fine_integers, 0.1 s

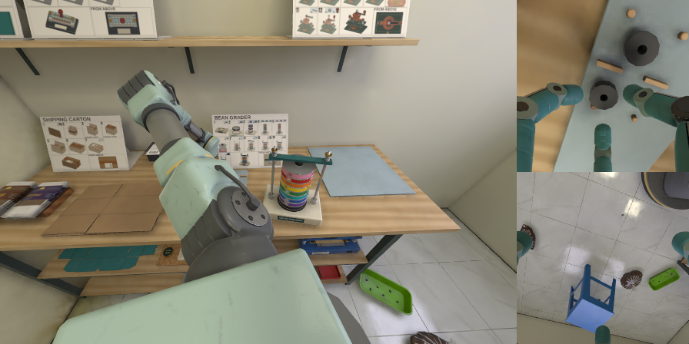R 281 -517 321, 0 0 -100, 42 91 0, 140, tips 0 -79 146, 67 39 146, -68 39 147. L 20 689 56, 0 0 -100, 84 54 0, 45, tips 0 30 147, 26 -15 147, -26 -15 147. Base. Head 74 41. Camera 45 81 646, 21 72 -66, 96 -28 0
28093,-51740,32093,6732,30631,-35,13981,0,-7853,14631,6705,3857,14631,-6750,3875,14653,1967,68872,5553,-15063,-27556,-41,4466,0,3042,14670,2627,-1511,14666,-2614,-1526,14683,0,0,0,12854,7140

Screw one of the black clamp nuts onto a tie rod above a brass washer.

28085,-51721,32100,6732,30631,-27,13955,0,-7859,14685,6708,3868,14624,-6756,3870,14693,1976,68753,5176,-15061,-27554,-46,4504,0,3010,14695,2675,-1524,14677,-2585,-1479,14606,-5,3,-2,12826,7140
